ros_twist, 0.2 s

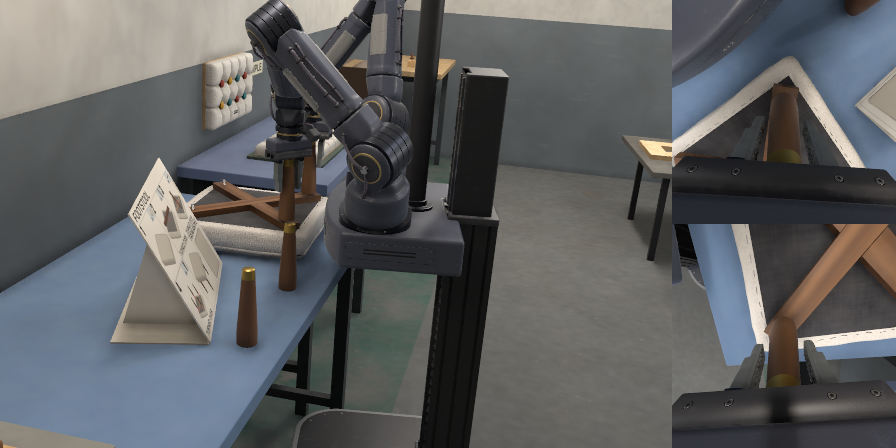R 253 -337 187, 0 0 -100, 99 -16 0, 45. L 284 -90 186, -1 0 -100, 74 67 0, 45. Base. Camera 70 1793 734, 4 -95 -32, -100 -7 6

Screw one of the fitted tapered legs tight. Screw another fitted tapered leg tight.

right_twist: {linear: {x: -0.001, y: 0.000, z: -0.002}, angular: {x: 0.01, y: 0.00, z: 1.97}}
right_gripper: {position: 0.045}
left_twist: {linear: {x: 0.000, y: 0.001, z: -0.003}, angular: {x: 0.01, y: 0.00, z: 1.89}}
left_gripper: {position: 0.045}
cmd_vel: {linear: {x: 0.000, y: 0.000}, angular: {z: 0.00}}
